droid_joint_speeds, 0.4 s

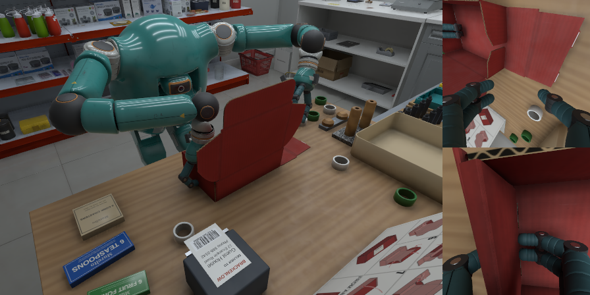R joints 103 55 -70 102 83 -96 -22, 512 -149 802, 2 -14 -99, -1 99 -14, 5, tips 0 -13 127, 12 10 128, -12 10 128. L joints 78 85 -37 114 98 -64 -31, 537 205 915, 32 -48 -82, -9 85 -53, 65, tips 0 41 144, 12 -41 145, -12 -41 145. Torso joints 366. Base. Camera 1023 -424 1335, -67 47 -58, 58 82 -2

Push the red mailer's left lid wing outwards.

[0.00, 0.00, 0.00, 0.00, 0.00, 0.00, 0.00, 1.00, 0.000, 0.000, 0.000, 0.000, 0.000, 0.000, 0.000, 0.000, 0.000, -0.36, 0.18, -0.04, 0.17, -0.06, 0.33, 0.81, 0.52, 0.000, -0.007, -0.007, 0.000, 0.005, -0.009, 0.000, 0.008, -0.009, 0.000, 0.000, 0.000, 0.000]
